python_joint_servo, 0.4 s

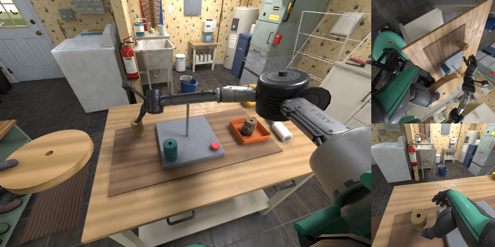R joints 88 26 -102 86 38 -56 127, 632 -15 154, 31 47 -83, 84 -55 0, 76, tips 15 1 125, 22 92 126, 4 92 126, -12 93 122, -28 94 107. L joints -14 44 35 127 111 -90 122, 340 234 300, 20 -97 12, -13 9 99, 13, tips 16 -32 125, 21 -61 125, 4 -59 125, -12 -56 121, -28 -57 109. Torso joints 348. Base. Head -19 40. Camera 96 -27 553, 70 -25 -67, -32 -95 1
right.servo_j([1.543, 0.449, -1.786, 1.493, 0.669, -0.976, 2.216])
right.gripper.move(0.076)
right.move_thumb(0.015, 0.001, 0.125)
right.move_index(0.022, 0.092, 0.126)
right.move_middle(0.004, 0.092, 0.126)
right.move_ring(-0.012, 0.093, 0.122)
right.move_little(-0.028, 0.094, 0.107)
left.servo_j([-0.245, 0.767, 0.614, 2.222, 1.929, -1.574, 2.125])
left.gripper.move(0.013)
left.move_thumb(0.016, -0.032, 0.125)
left.move_index(0.021, -0.061, 0.125)
left.move_middle(0.004, -0.059, 0.125)
left.move_ring(-0.012, -0.056, 0.121)
left.move_little(-0.028, -0.057, 0.109)
torso.move(0.348)
base.move(0.000, 0.000, 0.000)
head.move(-0.329, 0.698)

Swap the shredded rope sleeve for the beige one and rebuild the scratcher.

right.servo_j([1.492, 0.386, -1.787, 1.405, 0.627, -0.949, 2.233])
right.move_ring(-0.012, 0.092, 0.121)
right.move_little(-0.027, 0.094, 0.107)
left.servo_j([-0.245, 0.765, 0.614, 2.222, 1.932, -1.574, 2.124])
left.gripper.move(0.001)
left.move_thumb(0.015, -0.053, 0.118)
left.move_index(0.020, -0.053, 0.122)
left.move_middle(0.004, -0.051, 0.121)
left.move_ring(-0.012, -0.054, 0.120)
head.move(-0.328, 0.698)
